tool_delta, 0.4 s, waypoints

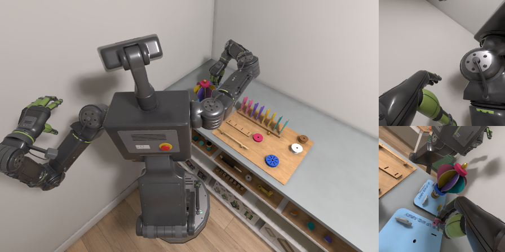R 141 781 943, -3 100 0, -77 -2 -64, 1, tips 15 38 124, 24 53 125, 7 55 125, -10 40 62, -22 40 57. L -503 506 453, -14 71 69, -18 66 -73, 96, tips 15 12 123, 21 -106 124, 4 -106 125, -13 -107 122, -28 -104 102. Base. Camera 879, -3 79 62, 100 4 0

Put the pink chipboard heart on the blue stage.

R467491541501501484499t500503500i500498499m500499500r500500501l500500500 L499500501 B500500500
